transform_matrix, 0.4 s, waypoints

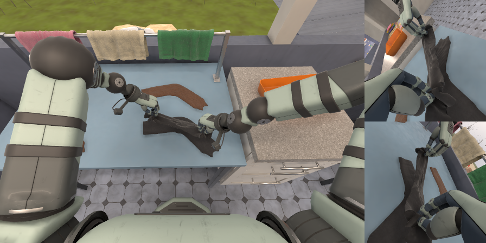R 423 -92 931, -1 0 -100, 75 66 0, 0, tips 13 40 101, 19 49 106, 5 49 106, -10 43 102. L 512 132 934, 0 0 -100, -10 100 0, 0, tips 16 -42 101, 18 -53 107, 4 -45 105, -10 -41 102. Base. Head 0 57. Camera 125 0 1478, 54 0 -84, 0 -100 0
right matrix: -0.660 0.751 -0.009 0.423 0.751 0.660 0.003 -0.092 0.008 -0.005 -1.000 0.931; gripper: 0.000; thumb: 0.013 0.040 0.101; index: 0.019 0.049 0.106; middle: 0.005 0.049 0.106; ring: -0.010 0.043 0.102
left matrix: -0.995 -0.098 0.002 0.512 -0.098 0.995 0.003 0.132 -0.002 0.003 -1.000 0.934; gripper: 0.000; thumb: 0.016 -0.042 0.101; index: 0.018 -0.053 0.107; middle: 0.004 -0.045 0.105; ring: -0.010 -0.041 0.102
base: 0.000 0.000 0.000
head: 0.000 1.000

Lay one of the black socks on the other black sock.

right matrix: -0.668 0.745 -0.003 0.501 0.745 0.668 0.003 -0.123 0.005 0.000 -1.000 0.904; thumb: 0.017 0.065 0.085; index: 0.017 0.027 0.095; middle: 0.004 0.035 0.099
left matrix: -0.992 -0.127 0.006 0.587 -0.127 0.992 -0.004 0.102 -0.006 -0.004 -1.000 0.904; thumb: 0.018 -0.066 0.085; index: 0.016 -0.025 0.094; middle: 0.004 -0.035 0.100
